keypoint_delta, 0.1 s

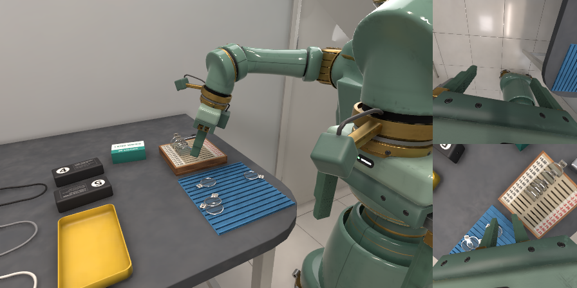R -49 280 580, -34 94 4, 11 -1 99, 28. L 157 222 218, 0 100 0, -33 0 94, 110. Camera 358, 0 42 91, 100 1 0

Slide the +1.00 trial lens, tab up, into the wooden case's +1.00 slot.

R473499490575514487546514486 L500500500
